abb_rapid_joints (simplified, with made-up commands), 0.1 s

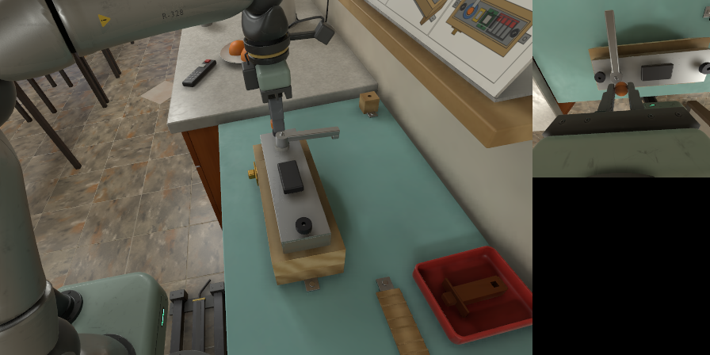R joints -65 22 -42 79 14 85 24, 462 295 191, 0 0 -100, 0 -100 0, 23. Torso joints 409. Camera 423 -174 524, 0 70 -71, 98 -13 -13
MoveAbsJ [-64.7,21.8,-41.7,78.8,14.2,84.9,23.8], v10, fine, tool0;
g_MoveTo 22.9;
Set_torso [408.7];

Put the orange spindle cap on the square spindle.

MoveAbsJ [-64.0,23.6,-41.0,78.9,15.5,82.9,23.5], v150, fine, tool0;
g_MoveTo 0.2;
